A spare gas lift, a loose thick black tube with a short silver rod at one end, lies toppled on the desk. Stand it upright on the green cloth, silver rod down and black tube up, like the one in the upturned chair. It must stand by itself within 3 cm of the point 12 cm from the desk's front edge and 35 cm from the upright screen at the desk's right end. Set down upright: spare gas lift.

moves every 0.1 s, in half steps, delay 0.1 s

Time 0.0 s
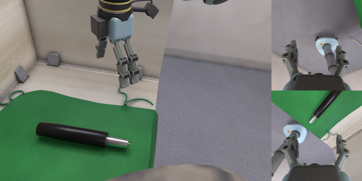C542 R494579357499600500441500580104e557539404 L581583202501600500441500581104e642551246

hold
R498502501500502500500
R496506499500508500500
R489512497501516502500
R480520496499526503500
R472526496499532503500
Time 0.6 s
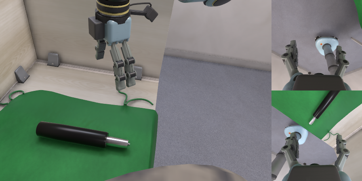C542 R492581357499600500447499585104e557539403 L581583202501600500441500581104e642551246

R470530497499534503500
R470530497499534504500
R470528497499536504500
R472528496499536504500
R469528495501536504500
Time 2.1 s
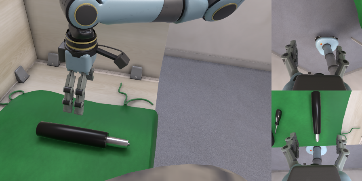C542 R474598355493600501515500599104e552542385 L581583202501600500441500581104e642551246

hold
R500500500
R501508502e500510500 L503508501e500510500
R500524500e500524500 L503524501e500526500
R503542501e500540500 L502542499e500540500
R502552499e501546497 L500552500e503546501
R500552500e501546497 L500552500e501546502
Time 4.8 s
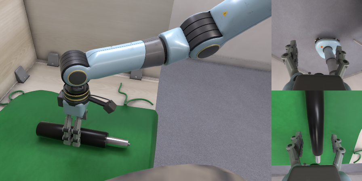C542 R468638356494600501516500599083e547564377 L581608202501600500441500581104e642576246

R498532501
R500516500
R500506500
R500502500
hold
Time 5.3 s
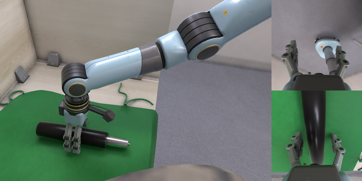C542 R467645356493600501516501599083e545562373 L581608202501600500441500581104e642576246

R502500499500500500460
R502498499500500500460
R500498500500500500460
R500498500500500500460
R500500500500500500460
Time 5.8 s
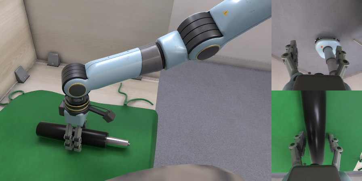C542 R467645356493600501516501599061e545562373 L581608202501600500441500581104e642576246

R501500502500500500460
R501500502500500500490
R501500502500500500490
R500498500500500500490
R500492500
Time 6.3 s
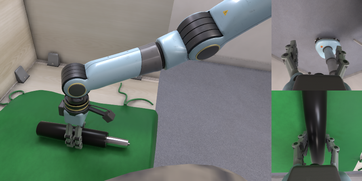C542 R467645356493600501516501599047e545562373 L581608202501600500441500581104e642576246

R500484500
R500470500
R500460500
R500462500
R498464501
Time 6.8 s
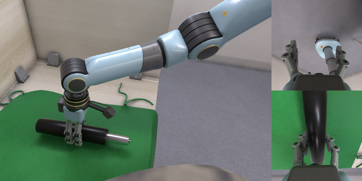C542 R467641356493600501516501599047e546563375 L581608202501600500441500581104e642576246

hold
R500486500
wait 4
R502492499
hold
hold
R502492499
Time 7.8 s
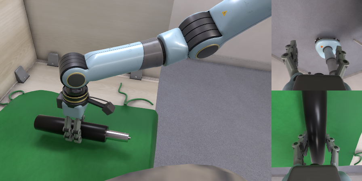C542 R467638356493600500516501599047e546564377 L581608202501600500441500581104e642576246

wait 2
R503488501501500504500
R504482501500500508500
R509470501501500516500
R513458502503498524500
R518450503503498530500
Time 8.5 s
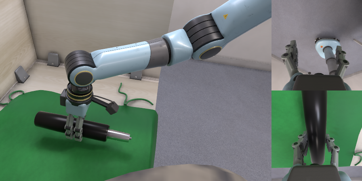C542 R468635357485599501516501599047e550567381 L581608202501600500441500581104e642576246

R520444502503498535500
R521444502503496537500
R521442502504496539500
R521446500504496539500
R521448500504496539500
